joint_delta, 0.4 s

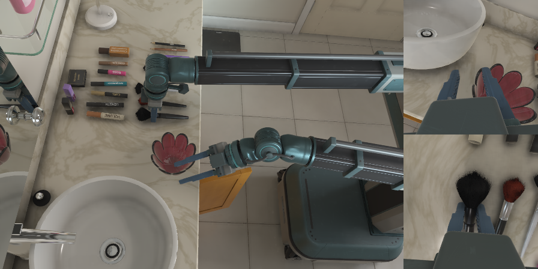R joints -4 232 232 0 -86 1, 931 -104 24, 7 0 -100, 5 -100 0, 18. L joints -7 107 80 -27 -35 51, 835 131 140, 85 15 -51, 34 -90 29, 36. Torso joints 574. Camera 858 443 971, -8 -46 -89, -100 -2 10

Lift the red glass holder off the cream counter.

R500500500500500500482 L502506506559468454500
